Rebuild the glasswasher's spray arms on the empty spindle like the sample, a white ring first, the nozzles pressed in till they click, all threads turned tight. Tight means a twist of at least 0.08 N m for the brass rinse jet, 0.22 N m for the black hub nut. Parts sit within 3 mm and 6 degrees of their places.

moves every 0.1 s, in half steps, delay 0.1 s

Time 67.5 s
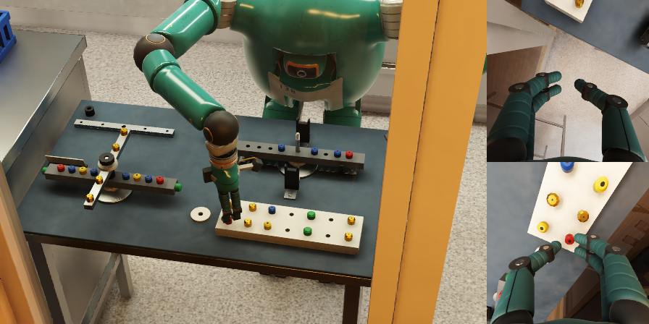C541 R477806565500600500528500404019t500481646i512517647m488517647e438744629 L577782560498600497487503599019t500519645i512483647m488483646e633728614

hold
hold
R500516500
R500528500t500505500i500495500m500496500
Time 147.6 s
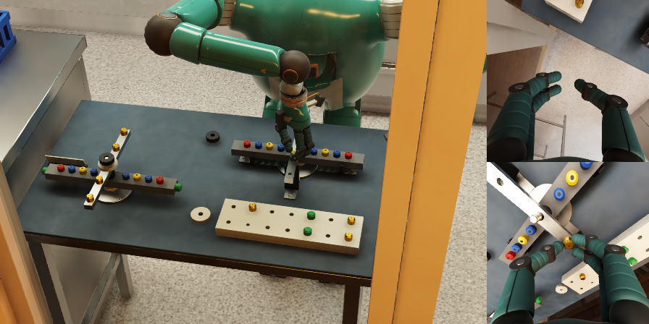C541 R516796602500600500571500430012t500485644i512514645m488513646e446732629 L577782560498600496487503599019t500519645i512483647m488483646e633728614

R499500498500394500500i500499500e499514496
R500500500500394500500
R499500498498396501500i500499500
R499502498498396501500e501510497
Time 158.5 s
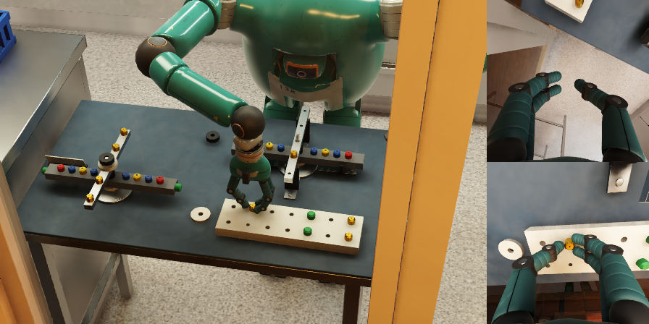C541 R490811574500600500597500476010t500486646i512513647m488514646e439746629 L577782560498600496487503599019t500519645i512483647m488483646e633727615

Rt500503499i500498499m500499500
Rt500507497i500495497m500496498
R500498500t500511496i500493497m500495498
R500484500500496500500t500508497i500494498m500496498
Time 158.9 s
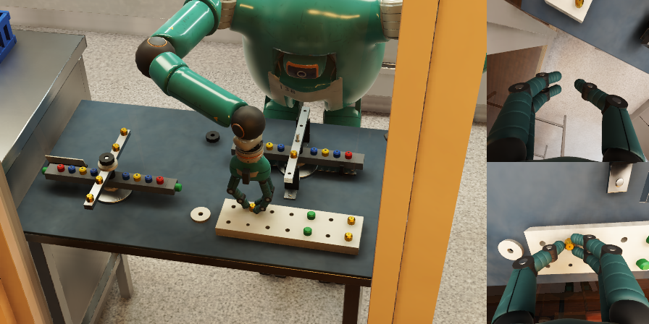C541 R490811574500600500597500476008t500487645i512512646m488513646e439746629 L577782560498600496487503599019t500519645i512483647m488483646e633727615

R503464503500486500500m500495498
R507442514500464500500i500494498e499466504
R514430529500444500500m500494498e495458510
R526436548500432500500t500508497
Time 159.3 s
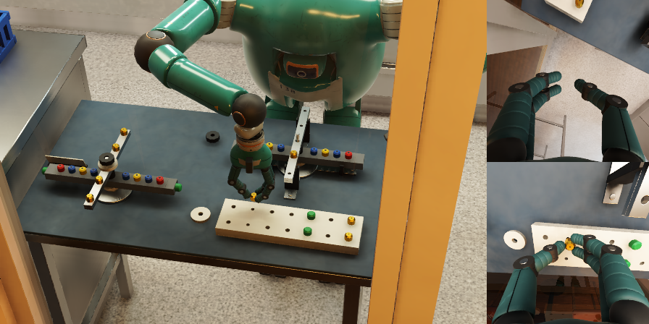C541 R492800577500600499600500501008t500488645i512512647m488513646e438739630 L577782560498600496487503599019t500519645i512483647m488483646e633727615

R534450566503426501500i500493498
R539462575503426501500
R542472578502428499500t500509496i500492497m500493497
R544484582502428499500e496488506
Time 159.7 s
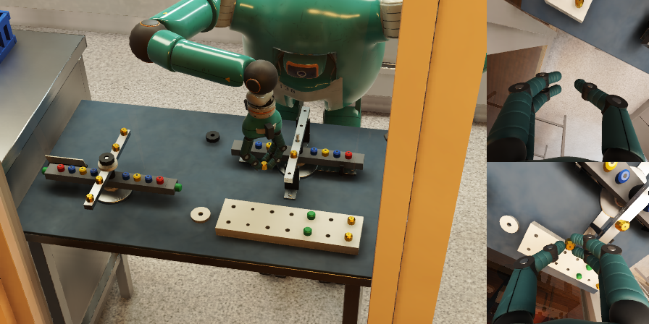C541 R500791592500600500585500553008t500488645i512512647m488513646e436736632 L577782560498600496487503599019t500519645i512483647m488483646e633727615

R544490584503426501500t500510496m500492497e503490501
R544494584503426501500e509494497
R545498586502426499500i500492497e511494496
R544502584502426499500
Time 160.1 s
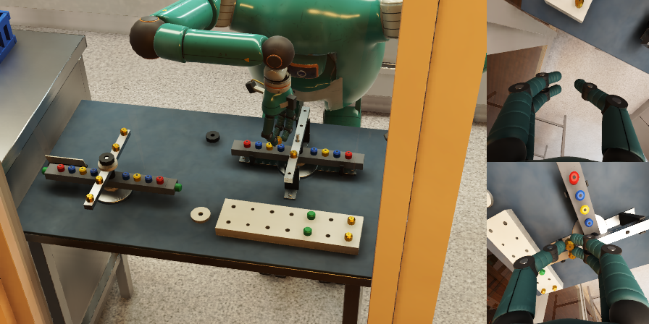C541 R509790611499600500544500590007t500488645i512512647m488513646e438734632 L577782560498600496487503599019t500519645i512483647m488483646e633727615

R544500584502428499500
R544502584502428499500
R544504584502426499500
R544506582502428499500e545500482
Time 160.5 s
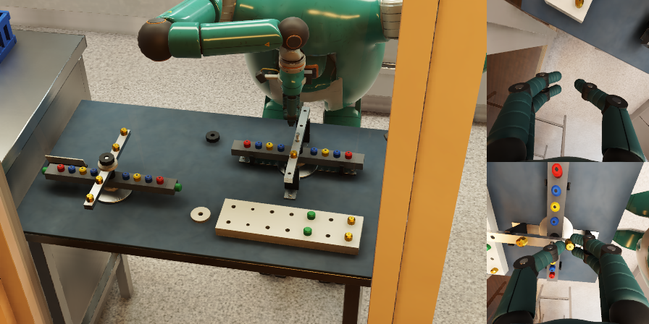C541 R518790629499600500491500600007t500488645i512512647m488513646e444735629 L577782560498600496487503599019t500519645i512483647m488483646e633727615

R542508578504430499500e546502481
R535508564502444499500e545504484
R525512546502460499500e534506488
R513512525502476499500e521508493
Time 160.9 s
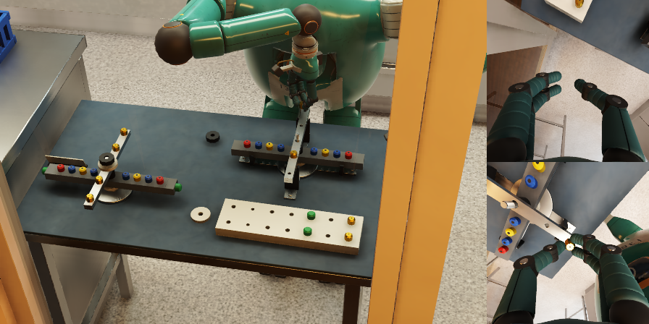C541 R526792643499600501451499587007t500488645i512512647m488513646e453735626 L577783560498600497487503599019t500519645i512483647m488483646e632727615

R505508509502488499500
R501506502
R500504500
R500502500
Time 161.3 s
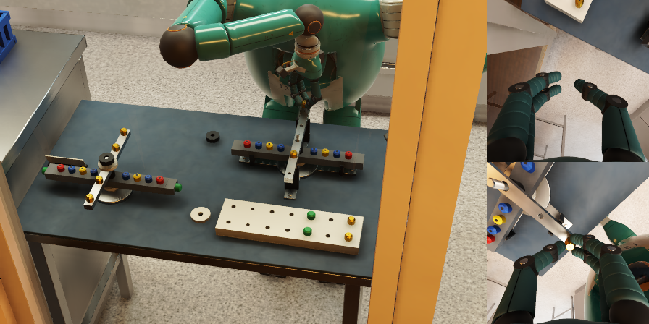C541 R526793644499600502446498584007t500488645i512512647m488513646e454736625 L577782560498600496487503599019t500519645i512483647m488483646e633727615

hold
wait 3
R501506497498500501500
R501512497497500499500
R501514497497500499500
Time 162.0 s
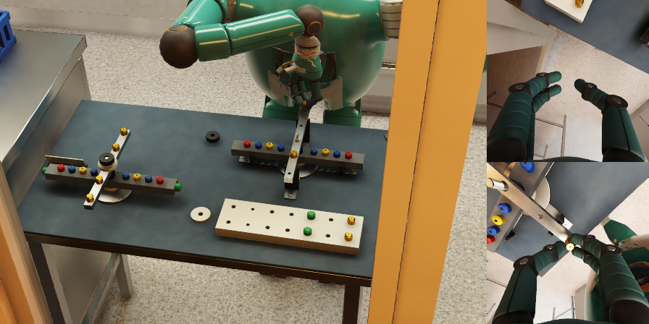C541 R526794644499600501446499584007t500488645i512512647m488513646e454737625 L577782560498600496487503599019t500519645i512483647m488483646e633727615

R499512498498508501500
R498508501500544500500
R497504499500582500500
R497504499500602500500e494478506
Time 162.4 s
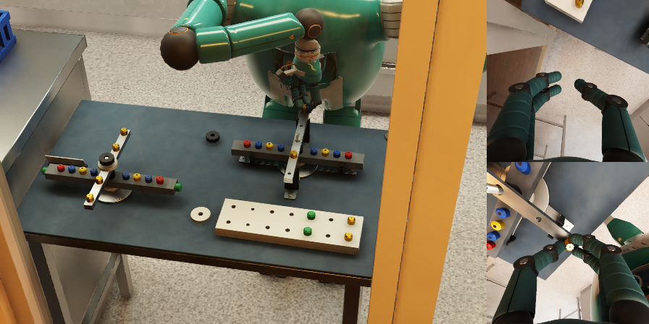C541 R526796644500600500465500594007t500488645i512511646m488513646e454736625 L577782560498600496487503599019t500519645i512483647m488483646e633727615

R498502501500606500500
R498502501499606498500
R498504501499606498500
R498502501500606500500e501474508
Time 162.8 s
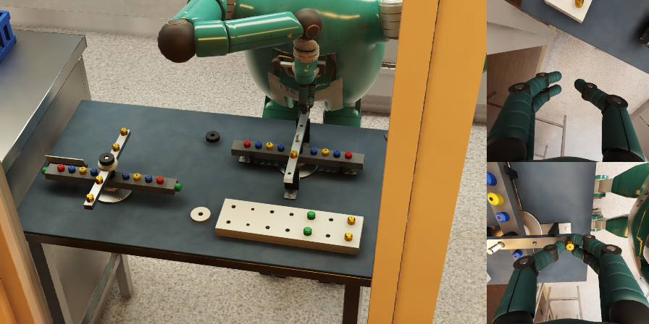C541 R526796644500600500540500592007t500488645i512512646m488513646e453732626 L577782560498600496487503599019t500519645i512483647m488483646e633727615

R498502501500606500500
R499504503500606500500
R499502503500606500500e501476508
R501502502500606500500
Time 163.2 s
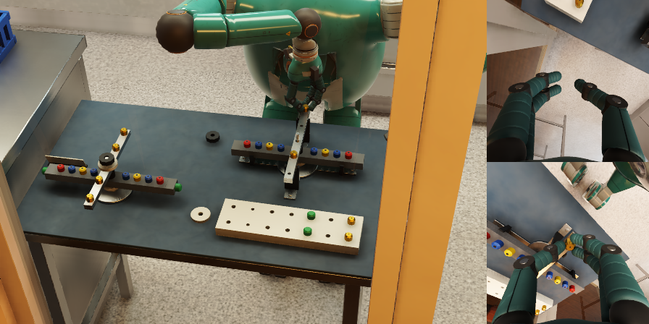C541 R525796644500600500593500537007t500488645i512511646m488513646e453726628 L577782560498600496487503599019t500519645i512483647m488483646e633727615

R501504502499606498500e502468512
R501502502499606498500
R501502502500604500500
R503504501502604499500
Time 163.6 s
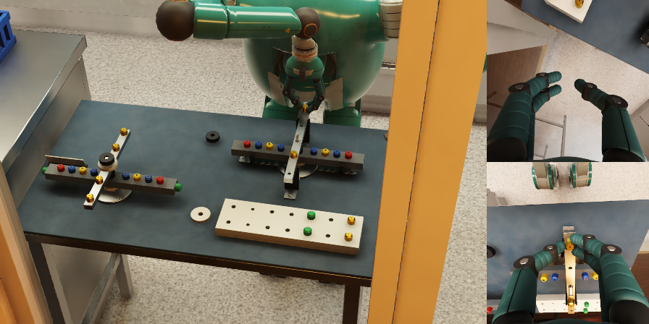C541 R526796645500600499592499461007t500488645i512511646m488513646e454720631 L577782560498600496487503599019t500519645i512483647m488483646e633727615

R503502501500604500500e510472511
R502502499500606500500
R502502499500606500500
R502502499499606498500e510468516
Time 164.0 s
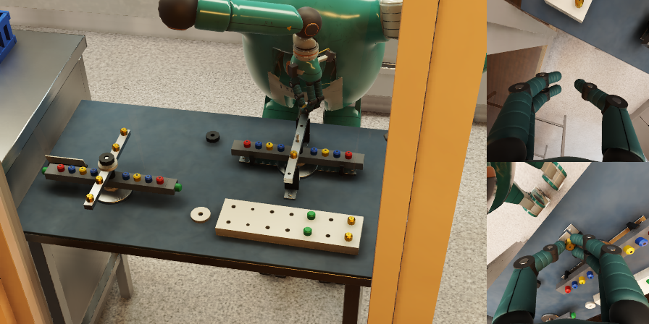C541 R526796645500600500539500408007t500488645i512511646m488513646e456714633 L577782560498600496487503599019t500519645i512483647m488483646e633727615

R502502499499604498500
R502502499500606500500
R501502497500606500500t500507497i500494498m500494498
R501502497500604500500t500502499i500498499m500498499
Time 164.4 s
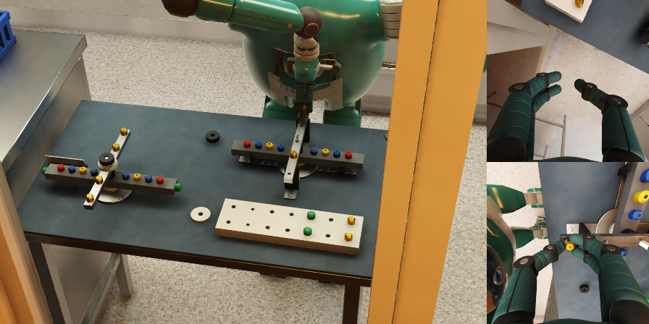C541 R527796645500600499464499407007t500488645i512511646m488513646e458708636 L577782560498600496487503599019t500519645i512483647m488483646e633727615

R501502497500600500500t500499500i500501500m500501500
R500502500500562500500t500498500i500502500m500502500
R500502500500516500500t500497500i500504500m500503500
R498502501500458500500
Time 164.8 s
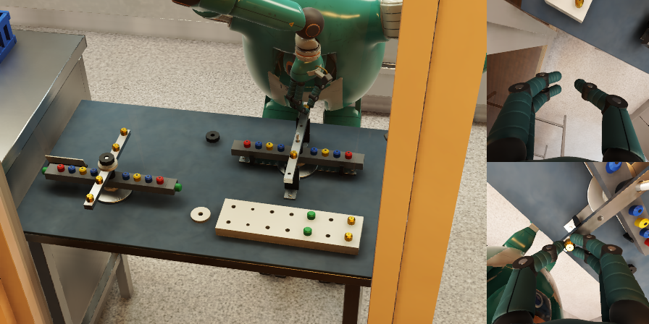C541 R527796645499600499420499441011t500486645i512513646m488515646e460705638 L577782560498600496487503599019t500519645i512483647m488483646e633727615

R499500503500414500500
R498500501500394500500t500499500i500502500
R498500501500390500500t500499500m500499500e486530484
R498500501500388500500t500499500m500500501
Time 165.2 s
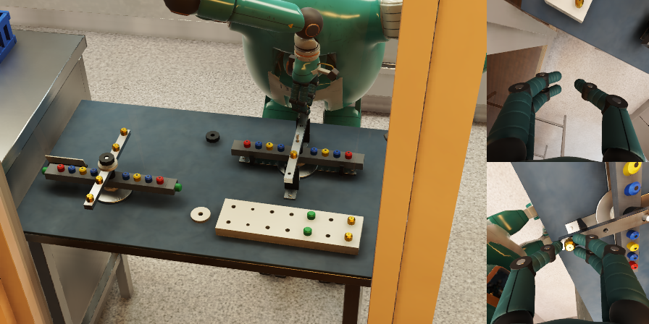C541 R526797645500600499469499405015t500484645i512516646m488517646e457712634 L577782560498600496487503599019t500519645i512483647m488483646e633727615

R498498501501388502500t500499500
R497500499501388502500e491530486
R497500499500390500500
R497500499500390500500
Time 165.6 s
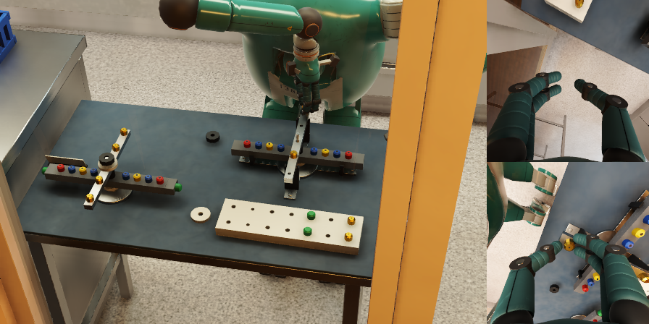C541 R526796645500600500548500412016t500483645i512516646m488517647e454718631 L577782560498600496487503599019t500519645i512483647m488483646e633727615

R497500499500388500500e490528489
R499500498500388500500
R499500498501388502500
R499500498501390502500e499526490
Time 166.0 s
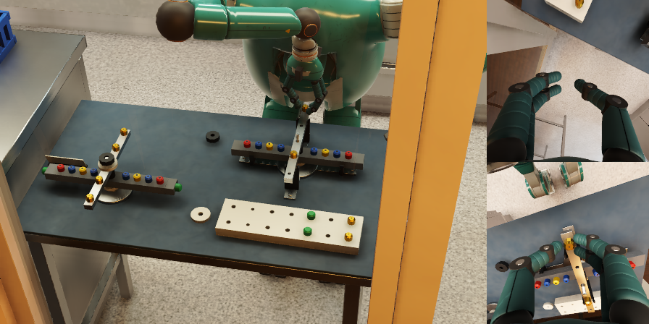C541 R526796645501600500597499475017t500483645i512516646m488517647e453725629 L577782560498600496487503599019t500519645i512483647m488483646e633727615

R501500496500390500500
R501500497500388500500
R501500497498388501500e501526491
R501500497498390501500
